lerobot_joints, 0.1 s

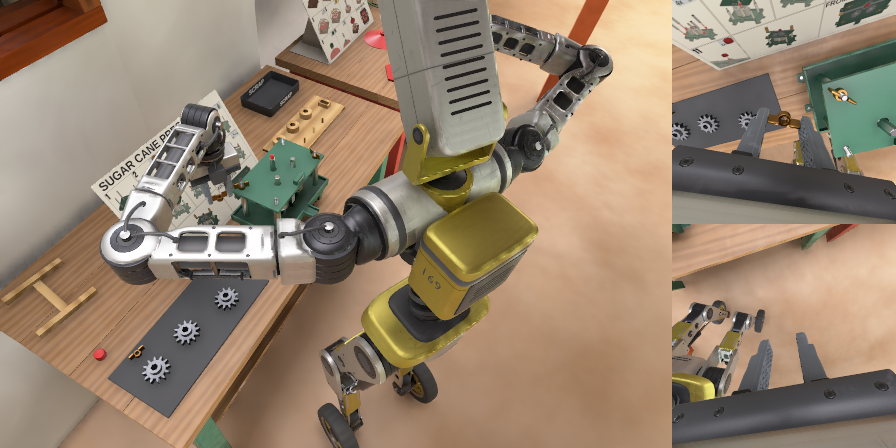R joints 132 77 -113 123 -73 100 20, 331 -320 308, 1 0 -100, 43 -90 0, 30. L joints 89 63 -84 111 -88 95 46, 410 278 224, 0 0 -100, -4 -100 0, 37. Torso joints 451. Base. Camera -267 455 975, 49 -38 -79, -56 -83 5
{"right_j1.pos": 132.0, "right_j2.pos": 76.8, "right_j3.pos": -112.8, "right_j4.pos": 122.7, "right_j5.pos": -72.7, "right_j6.pos": 100.4, "right_j7.pos": 19.8, "right_grip.pos": 27, "left_j1.pos": 88.9, "left_j2.pos": 62.8, "left_j3.pos": -83.5, "left_j4.pos": 110.7, "left_j5.pos": -88.4, "left_j6.pos": 95.4, "left_j7.pos": 45.9, "left_grip.pos": 33, "t1.pos": 450.8, "forward.pos": 0.0, "left.pos": 0.0, "turn_left.pos": 0.0}

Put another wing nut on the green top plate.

{"right_j1.pos": 132.0, "right_j2.pos": 76.8, "right_j3.pos": -112.7, "right_j4.pos": 122.6, "right_j5.pos": -72.7, "right_j6.pos": 100.4, "right_j7.pos": 19.7, "right_grip.pos": 27, "left_j1.pos": 91.0, "left_j2.pos": 53.2, "left_j3.pos": -82.7, "left_j4.pos": 105.6, "left_j5.pos": -87.1, "left_j6.pos": 97.7, "left_j7.pos": 50.1, "left_grip.pos": 24, "t1.pos": 450.4, "forward.pos": 0.1, "left.pos": 0.0, "turn_left.pos": 0.0}
